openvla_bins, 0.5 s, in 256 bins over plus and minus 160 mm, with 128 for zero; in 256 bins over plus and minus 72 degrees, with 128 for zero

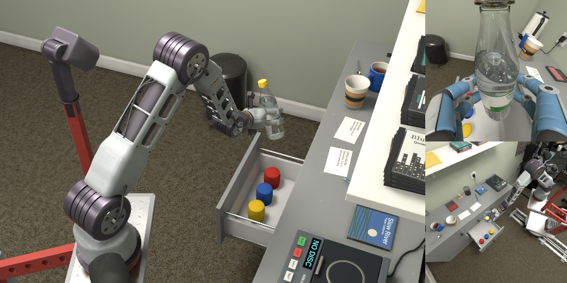R 200 -93 1776, 60 -14 79, 80 4 -60, 53, tips 18 -33 146, 18 36 146, -18 36 146, -18 -33 146. Camera 1724, -3 -72 -69

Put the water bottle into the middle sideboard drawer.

140 147 168 87 126 85 77 128 128 128 128 128 128 128 128 128 128 128 128
